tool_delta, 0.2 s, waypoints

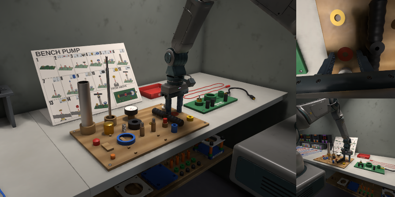R 106 374 868, 0 100 0, -78 0 -63, 50. Base. Camera 386, 0 34 94, 100 0 0

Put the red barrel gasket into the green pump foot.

R500500502501499500481 B500500500
